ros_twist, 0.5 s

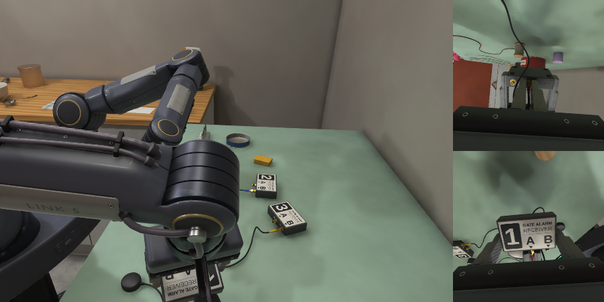R 525 -220 108, -21 35 -91, -86 -50 1, 84. L 507 -195 120, 45 -79 -41, 87 50 0, 8. Camera 640 -515 467, -18 87 -46, 98 21 1

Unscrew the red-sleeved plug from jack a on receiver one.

right_twist: {linear: {x: 0.000, y: 0.000, z: 0.000}, angular: {x: 0.00, y: 0.00, z: 0.00}}
right_gripper: {position: 0.072}
left_twist: {linear: {x: -0.001, y: -0.001, z: -0.001}, angular: {x: 0.00, y: 0.00, z: -0.01}}
left_gripper: {position: 0.023}
